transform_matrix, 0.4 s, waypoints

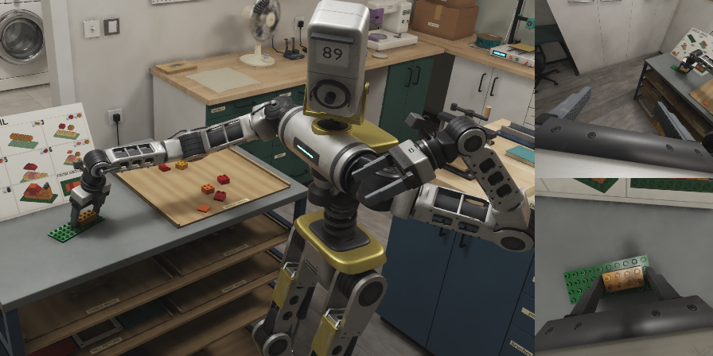R 579 -432 27, 16 -28 -95, -87 -49 0, 75. L 201 344 453, 80 -30 -52, -42 -90 -13, 110. Base. Camera 868 1095 985, -45 -76 -47, -88 48 7
right matrix: 0.465 -0.871 0.158 0.579 -0.823 -0.491 -0.285 -0.432 0.326 0.002 -0.946 0.027; gripper: 0.075
left matrix: 0.428 -0.424 0.798 0.201 -0.320 -0.897 -0.305 0.344 0.845 -0.125 -0.519 0.453; gripper: 0.110
base: 0.000 0.000 0.000

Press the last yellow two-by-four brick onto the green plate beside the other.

right matrix: 0.465 -0.871 0.159 0.579 -0.823 -0.491 -0.284 -0.431 0.325 0.001 -0.946 0.074
left matrix: 0.428 -0.424 0.799 0.201 -0.320 -0.897 -0.305 0.344 0.845 -0.125 -0.519 0.453
